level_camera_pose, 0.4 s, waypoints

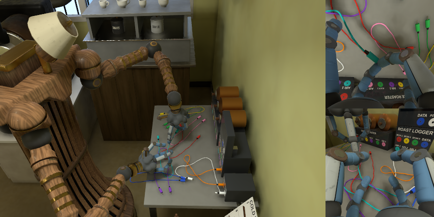R -32 1201 1031, 81 12 57, 34 70 -62, 76, tips 0 -48 179, 47 0 179, 0 47 179, -47 0 178. L 50 1195 1228, 10 99 14, -82 0 58, 0, tips 0 7 163, 115 0 177, 0 -9 162, -114 0 177. Base. Camera 1328, -3 64 77, 100 5 0
R492800508581512557534570438076t500500500i500500500m500500500r500500500 L512799557510599514418500558000t500500500i500500500m500500500r500500500 B500500500

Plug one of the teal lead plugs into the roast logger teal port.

R492808516568506573549570448076 L522798550514598515426500568000t500477476m500532464
